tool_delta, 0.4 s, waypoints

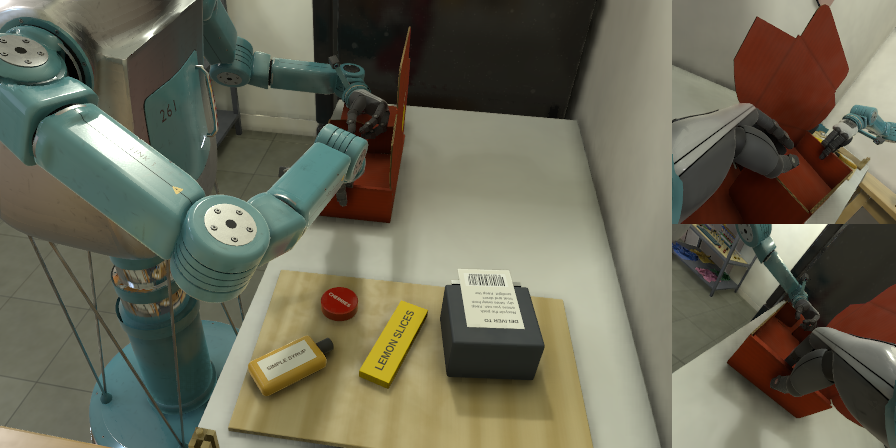R 11 621 854, 3 99 16, 17 -16 97, 0, tips 15 38 125, 16 59 127, 6 43 73. L 44 601 1061, -39 18 -90, -90 13 41, 11, tips 16 -34 124, 21 -60 125, 5 -61 125. Base. Camera 675, 0 63 78, 100 1 0

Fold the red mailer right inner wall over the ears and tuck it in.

R474450494499501500501t503523489i506473486m500500496 L499464542500501499500t499500500i500501499m499500500 B500500499
